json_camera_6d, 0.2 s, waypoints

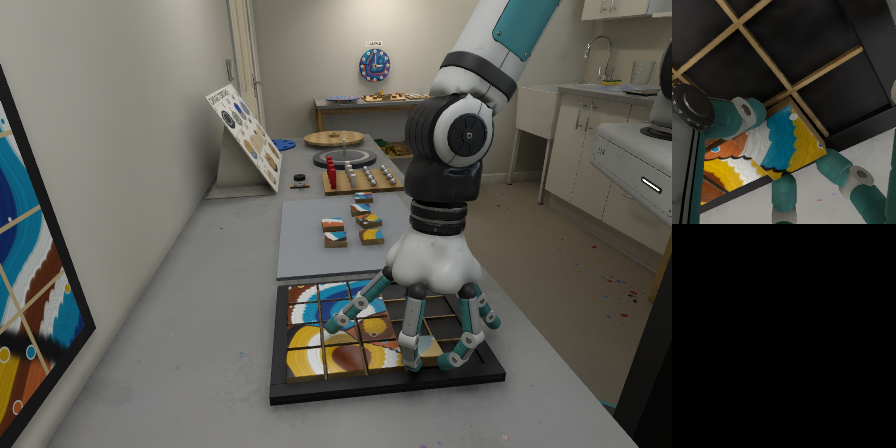R 105 146 473, -4 96 29, 11 29 -95, 47, tips 0 -32 146, 106 -35 135, 18 25 146, -18 25 147, -106 -34 135. Camera 364, -4 -91 -41
{"arm": {"position": [0.105, 0.146, 0.473], "rotation": [0.994, 0.004, 0.111, 0.106, 0.292, -0.951], "gripper": 0.047, "thumb": [0.000, -0.032, 0.146], "index": [0.106, -0.035, 0.135], "middle": [0.018, 0.025, 0.146], "ring": [-0.018, 0.025, 0.147], "little": [-0.106, -0.034, 0.135]}}

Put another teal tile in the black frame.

{"arm": {"position": [0.107, 0.146, 0.475], "rotation": [0.994, 0.003, 0.112, 0.106, 0.292, -0.950], "gripper": 0.044, "thumb": [0.000, -0.031, 0.146], "index": [0.108, -0.036, 0.134], "middle": [0.017, 0.025, 0.146], "ring": [-0.017, 0.024, 0.146], "little": [-0.108, -0.035, 0.134]}}
